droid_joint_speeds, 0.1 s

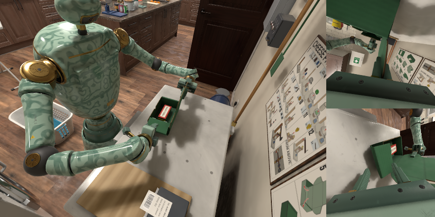R joints 64 44 -59 91 137 -77 46, 510 -109 80, -8 83 -55, -5 55 83, 62. L joints 46 37 -27 80 149 -86 -45, 552 160 125, 8 -99 -13, 99 9 -10, 2. Torso joints 284. Base. Camera 696 -494 656, -26 67 -70, 90 42 7

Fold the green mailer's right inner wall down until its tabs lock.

[-0.16, -0.34, -0.13, 0.05, -0.50, 0.40, 0.04, 0.44, 0.00, 0.00, 0.00, -0.02, 0.02, -0.02, -0.01, 1.00, 0.000, 0.000, 0.000, 0.00]
